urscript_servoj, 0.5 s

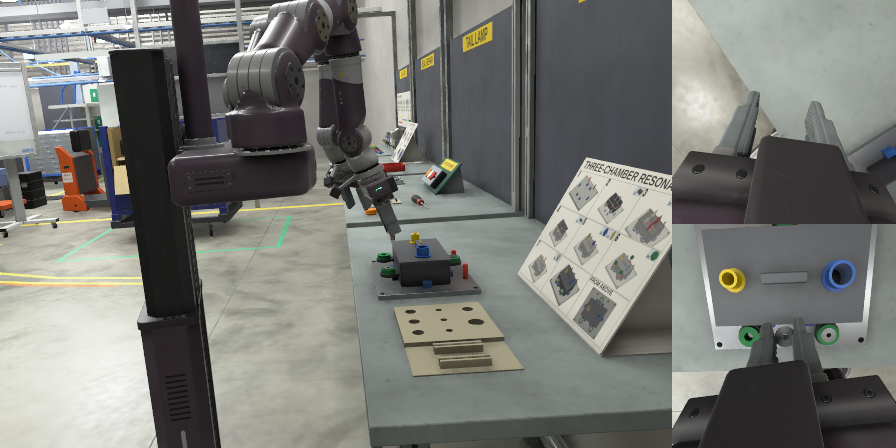R joints -54 53 8 110 88 -17 -32, 350 92 127, 34 -5 -94, -7 -100 2, 20. L joints 36 33 36 116 0 -30 0, 348 398 135, 34 25 -91, 58 -81 0, 50. Torso joints 882. Base. Camera -23 -1097 410, 19 96 -21, 98 -21 -7
servoj([-0.9373, 0.9189, 0.1398, 1.9205, 1.5416, -0.3051, -0.5581]) # right
rq_move(200) # right
servoj([0.6280, 0.5775, 0.6327, 2.0160, -0.0021, -0.5235, -0.0041]) # left
rq_move(119) # left
set_torso([0.882])
set_base([0.000, 0.000, 0.0000])

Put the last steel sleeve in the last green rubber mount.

servoj([-1.0388, 1.1811, -0.0471, 1.7214, 2.0671, -0.3812, -0.8656]) # right
rq_move(210) # right
servoj([0.6259, 0.5765, 0.6334, 2.0173, -0.0007, -0.5245, -0.0035]) # left
set_base([0.000, 0.000, 0.0005])
